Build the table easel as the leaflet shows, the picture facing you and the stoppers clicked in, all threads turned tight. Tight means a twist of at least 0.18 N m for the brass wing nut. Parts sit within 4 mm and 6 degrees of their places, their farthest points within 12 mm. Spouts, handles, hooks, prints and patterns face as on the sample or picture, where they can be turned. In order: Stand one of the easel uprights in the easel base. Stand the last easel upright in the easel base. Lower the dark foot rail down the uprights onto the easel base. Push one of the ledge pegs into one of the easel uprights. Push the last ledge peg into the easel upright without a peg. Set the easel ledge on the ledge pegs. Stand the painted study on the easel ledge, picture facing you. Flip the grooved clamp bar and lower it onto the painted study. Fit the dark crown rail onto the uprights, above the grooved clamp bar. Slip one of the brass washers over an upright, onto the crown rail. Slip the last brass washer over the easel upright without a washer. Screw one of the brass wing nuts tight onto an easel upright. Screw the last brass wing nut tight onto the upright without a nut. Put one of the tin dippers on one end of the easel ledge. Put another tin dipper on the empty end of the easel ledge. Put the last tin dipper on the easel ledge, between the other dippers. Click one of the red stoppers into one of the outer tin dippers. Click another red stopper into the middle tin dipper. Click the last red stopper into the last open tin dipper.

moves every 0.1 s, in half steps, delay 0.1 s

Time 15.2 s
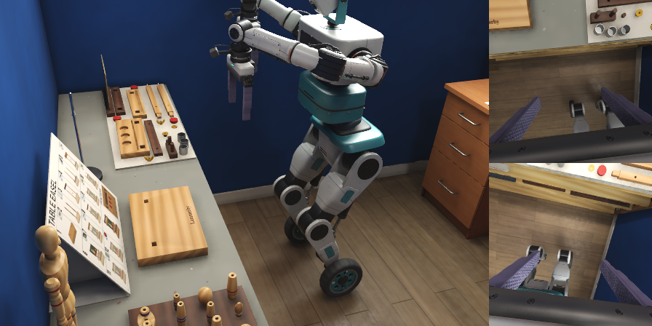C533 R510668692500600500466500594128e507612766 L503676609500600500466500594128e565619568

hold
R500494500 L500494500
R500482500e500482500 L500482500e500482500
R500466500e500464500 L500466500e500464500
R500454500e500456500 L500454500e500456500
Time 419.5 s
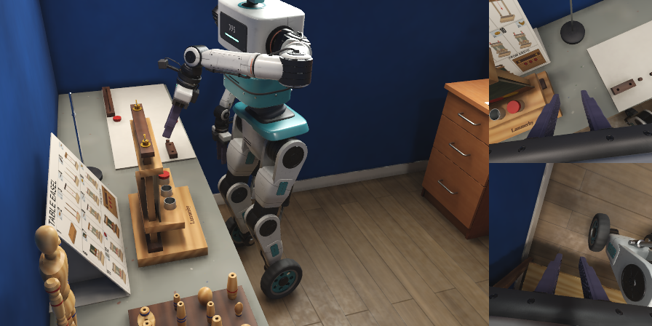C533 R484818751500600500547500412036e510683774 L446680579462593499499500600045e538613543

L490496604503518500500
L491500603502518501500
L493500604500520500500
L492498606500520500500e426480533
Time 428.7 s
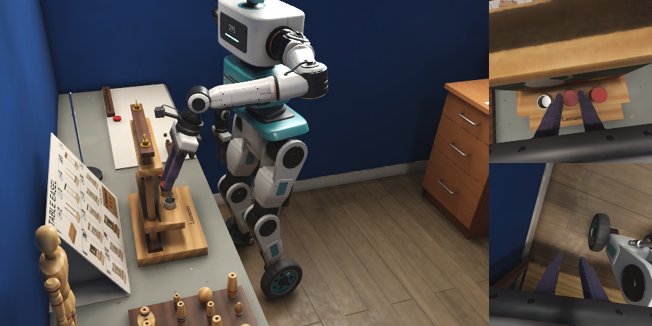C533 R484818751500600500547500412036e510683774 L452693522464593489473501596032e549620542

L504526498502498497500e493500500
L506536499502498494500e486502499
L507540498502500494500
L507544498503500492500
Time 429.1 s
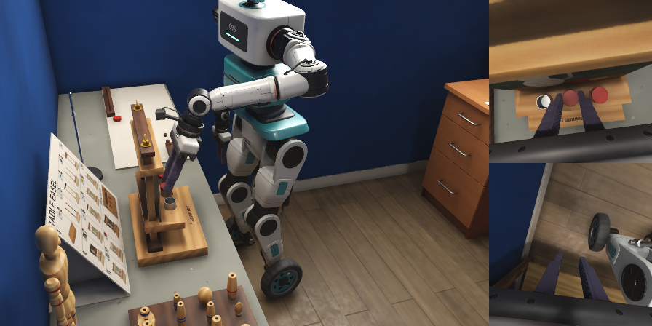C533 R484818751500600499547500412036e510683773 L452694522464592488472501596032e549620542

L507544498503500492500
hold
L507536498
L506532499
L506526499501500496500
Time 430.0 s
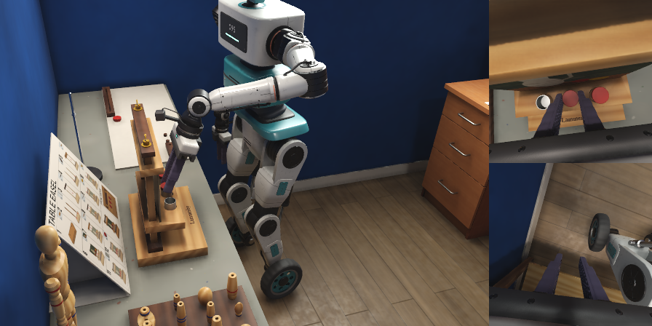C533 R484818751500600500547500412036e510683774 L452695522464593489472501596032e549620542

L499488502
L499488502
L500494500
hold
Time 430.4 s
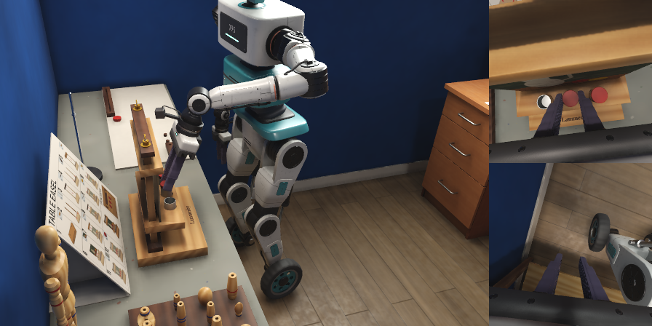C533 R484817751500600500547500412036e510683774 L452693522464593489472501596032e549619542

hold
L500504500
L500508500
L502510501
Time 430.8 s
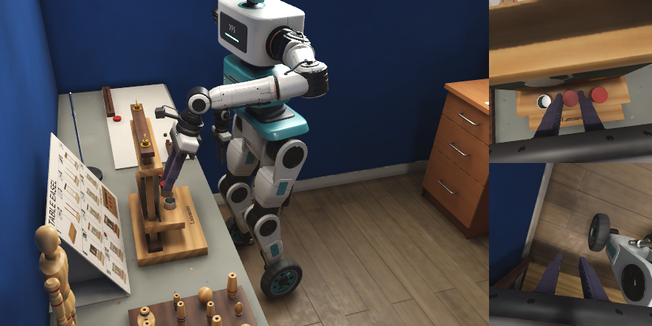C533 R484817751500600500547500412036e510683774 L452694522464593489472501596032e549619542

L502508501500500500513
hold
hold
hold
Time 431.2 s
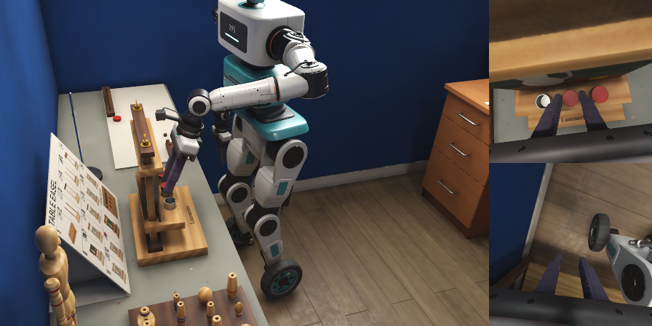C533 R484818751500600500547500412036e510683774 L452695523464593489472501596045e549620542

hold
L503494500
L506484502
L513476512
L519472524500498500500
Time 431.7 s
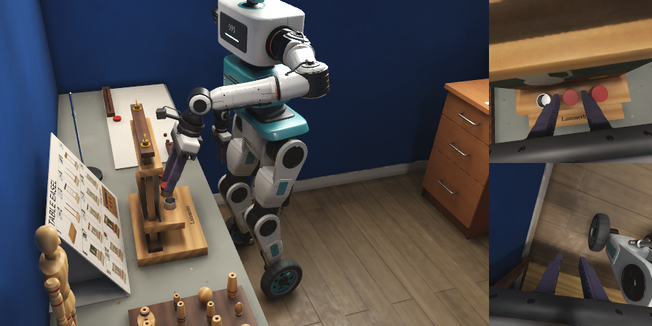C533 R484818751500600500547500412036e510683774 L452693523464593489472501596045e550620542

L527474545
L534482562500496500500
L539490576
L539498581501496498500
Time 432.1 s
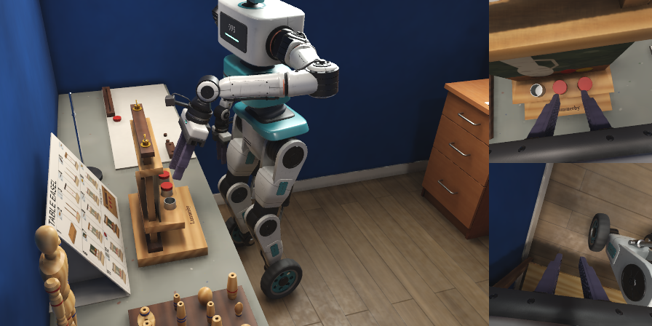C533 R484818751500600500547500412036e510683774 L457688530464592488471501596045e558620543

L536500576501496498500
L531500565501496498500
L522502548
L513502529
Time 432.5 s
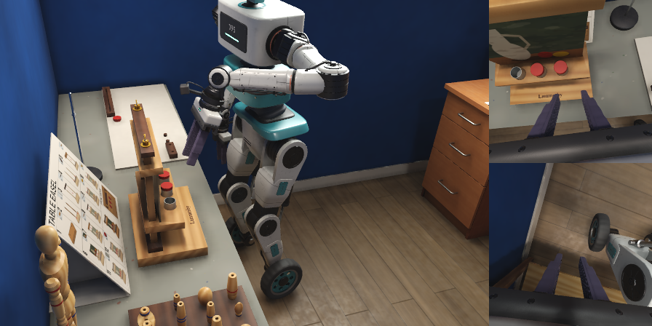C533 R484818751500600500547500412036e510683774 L466687549464592487467501594045e564621544

L506502512
hold
L500500500
hold
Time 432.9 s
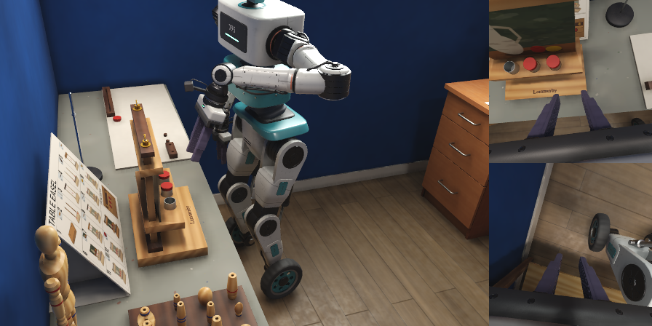C533 R484818751500600500547500412036e510683774 L468688553465593487467501594045e565622544

B500500499
B500500492
B500500480
L499500502 B500500466
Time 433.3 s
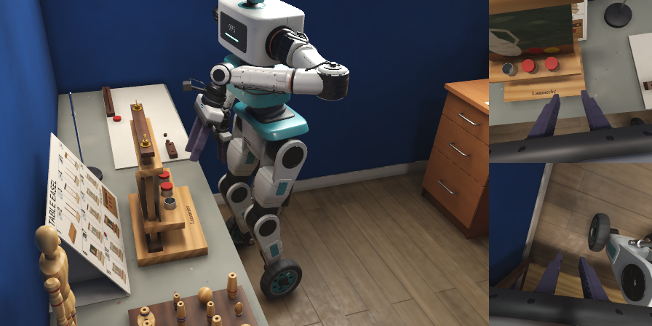C533 R485818752500600500546500411036e511683774 L466687554465593488469501595045e563622543

R502500501 B500500453
L499500502 B500500442
B500500435
L497500500 B500500430
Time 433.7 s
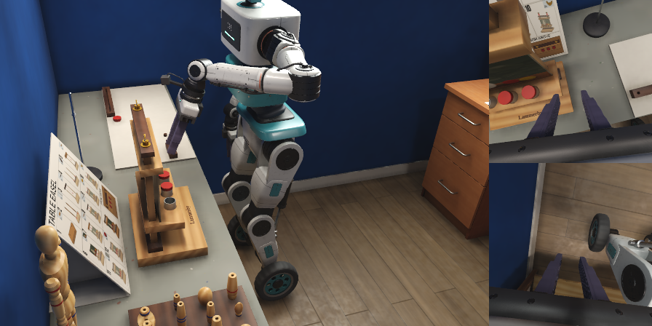C533 R497817758500600500531500405036e525683775 L447687565463593493484501599045e544621540

B500500428
B500500430
B500500435
B500500442
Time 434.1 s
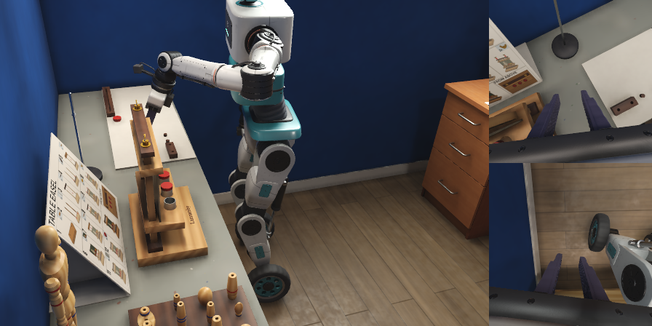C533 R515818762500600500510500400036e546683774 L424687586463593501506501600045e513621540

B500500451
L501500498 B500500463
B500500477
L501500498 B500500491
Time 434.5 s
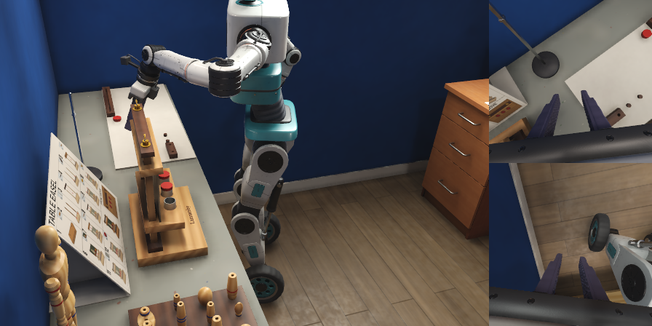C533 R527818763500600500496500400036e560683770 L412687601463593506519501598045e492621544

R498500499 L502500497
hold
L500500500
hold
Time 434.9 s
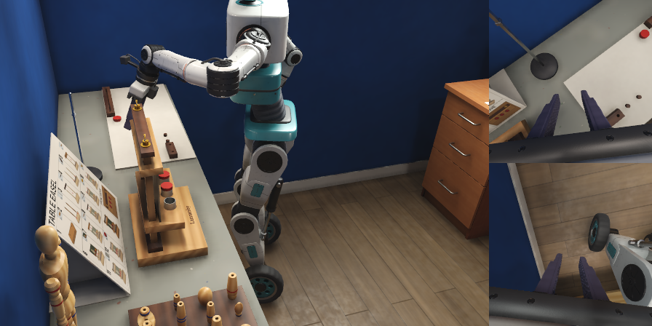C533 R527818763500600500495500400036e562683769 L412688601463593507520501598045e491622544

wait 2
L497504510
L491508526
L481516546
L474524565
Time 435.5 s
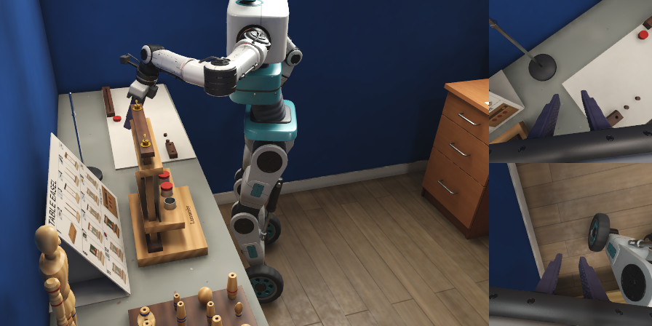C533 R527818763500600500495500400036e562683769 L411688604463593507520501598045e488621545

L467530582
L464532593
L463532597e407494566
L463532597e413494575
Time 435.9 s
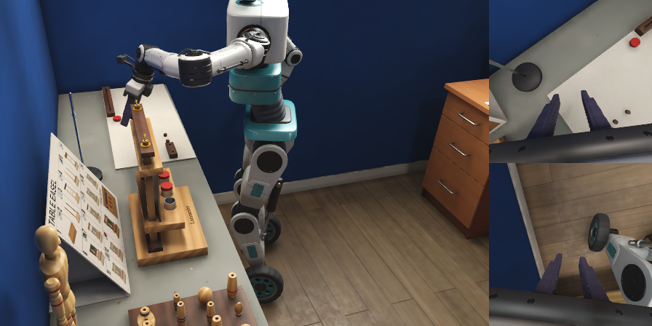C533 R527818763500600500495500400036e562683769 L404695621464593507520501598045e469619555

L463534597
L462534596502502501500
L462532596
L463534594
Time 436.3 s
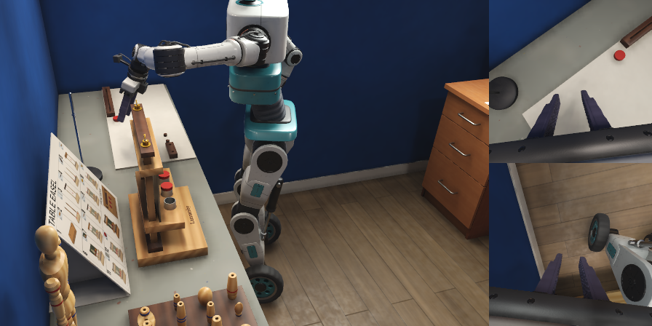C533 R527818763500600500495500400036e562683769 L396702643464593507520501598045e451620572

L462532596
L462532596
L462534596
L463532594
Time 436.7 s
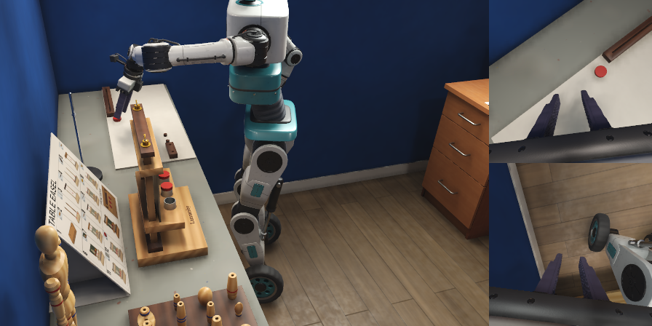C533 R527818763500600500495500400036e562683769 L387710664464593507520500598045e440625593

L467528585
L471524573
L478518551502502501500
L486510529
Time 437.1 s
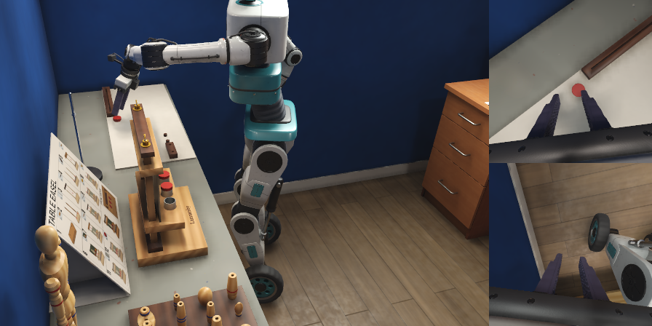C533 R527818763500600500495500400036e562683769 L381716681464593507520500598045e436632614

L493504510
L498500503
hold
hold
hold
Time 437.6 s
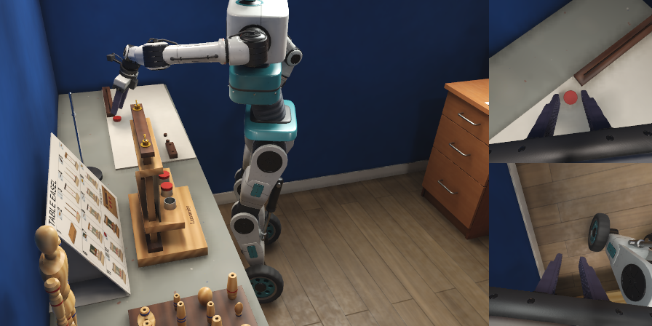C533 R527818763500600500495500400036e562683769 L378718687463593508521500598045e436633618

hold
L500500497
L498500496
hold
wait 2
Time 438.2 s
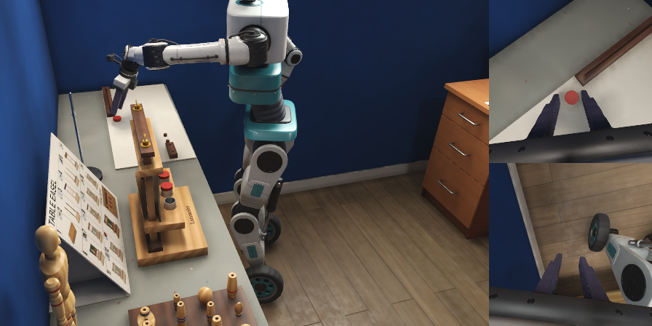C533 R527818763500600500495500400036e562683769 L378718687463593508521500598045e436633618

L500504500
L500510500
L500518500
L499526502
L499530502
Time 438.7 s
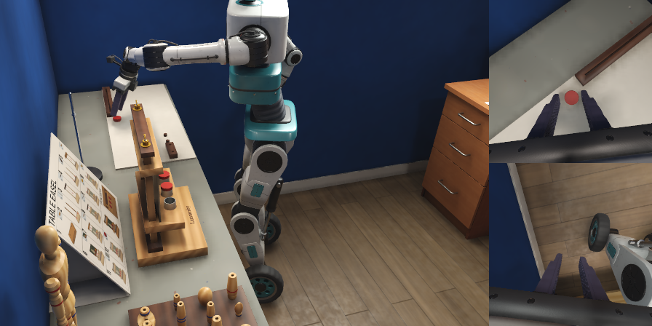C533 R527818763500600500495500400036e562683769 L378720687463593508521500598045e436634618

L502528501
L502520501
L502512501
L500506500
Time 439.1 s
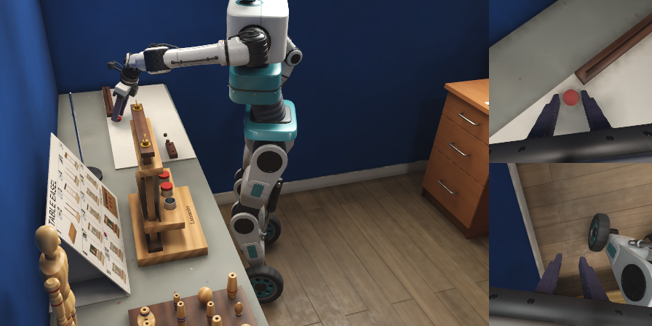C533 R527818763500600500495500400036e562683769 L378726687464593508521500598045e436638619

hold
hold
L500498500498500499460
L500498500498498499460
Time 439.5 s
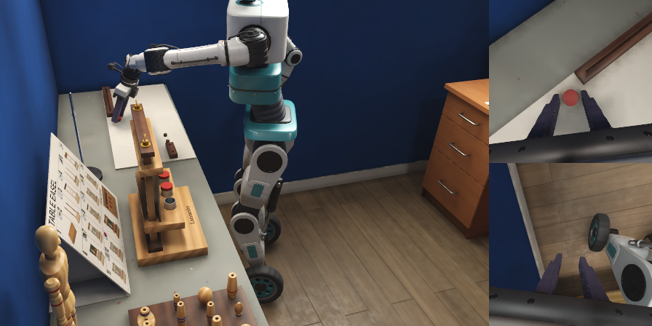C533 R527818763500600500495500400036e562683769 L378727687463593508521500598045e436638620

L499500502500500500460
hold
hold
L498500499500500500467
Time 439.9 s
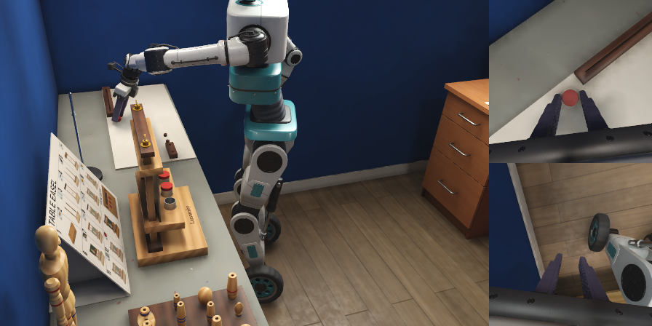C533 R527818763500600500495500400036e562683769 L378727687464593508521500598033e436638620

L500498500
L500494500
L501486498
L502472494
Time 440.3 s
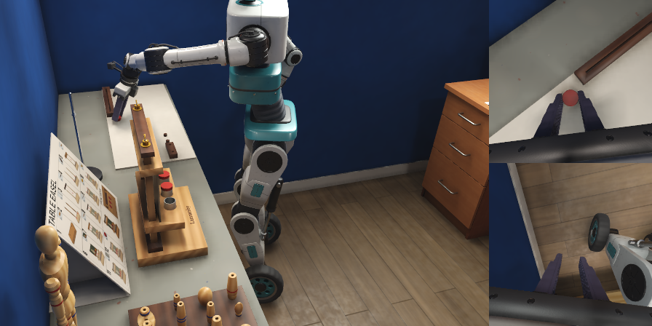C533 R527818763500600500495500400036e562683769 L378726687464593508521500598032e436638620

L505462486500498500500
L514456468
L521456448
L531460428500498500500
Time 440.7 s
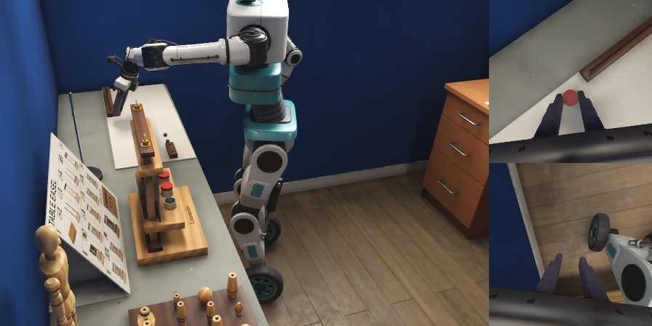C533 R527818763500600500495500400036e562683769 L380717682463593507520500598032e436633614

L536464415e514462411
L538466408500498497500e523462408
L538468404500496497500
L538468404498496499500
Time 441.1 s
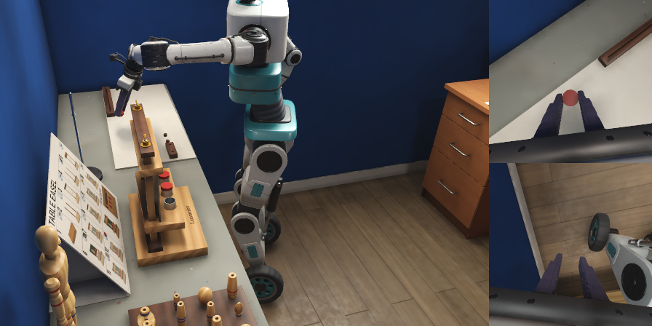C533 R527818763500600500495500400036e562683769 L388709663463593507519500598032e439625595

L538466404
L540468405498498499500
L538468404498496499500
L538466404
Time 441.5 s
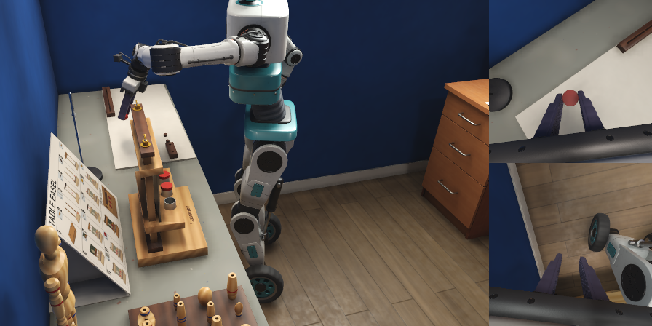C533 R527818763500600500495500400036e562683769 L397701642462592506517500599032e450620574

L538466404498498499500
L538468404498496499500
L537468406
L537466406498496499500
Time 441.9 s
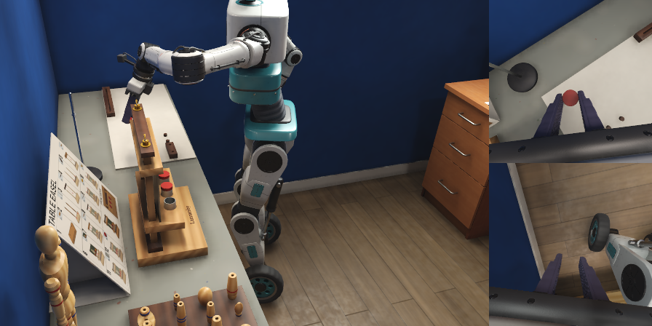C533 R527818763500600500495500400036e562683769 L405694621462593505514500599032e467618556

L539466407
L535470416500498500500
L528476429500498500500
L520484450
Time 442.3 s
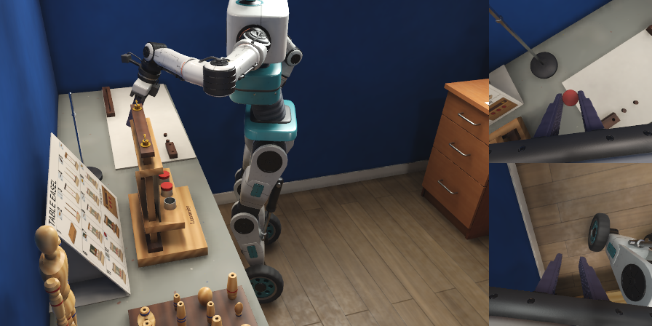C533 R527818763500600500495500400036e562683769 L414687602462592505513500599032e489621545

L511490471498498499500
L505496486
hold
hold
